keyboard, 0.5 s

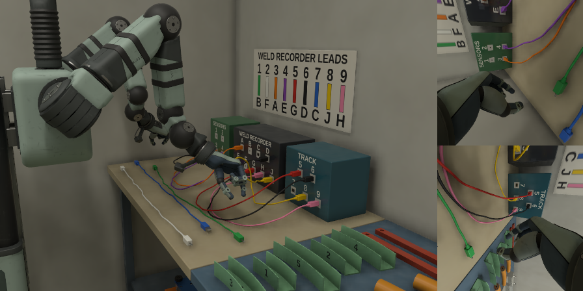R 45 365 969, 33 77 -55, 85 1 52, 13, tips 13 21 105, 13 58 106, 5 37 62, -8 34 55. L -232 365 1525, -21 77 61, -94 0 -33, 13, tips 13 -21 104, 13 -58 106, 6 -36 63, -8 -34 55. Base. Camera 466, 0 24 97, 100 0 0

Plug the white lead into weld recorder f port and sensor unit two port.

R> a42 f46 s25 e5 x1 L> a52 f49 s1 q6 x1
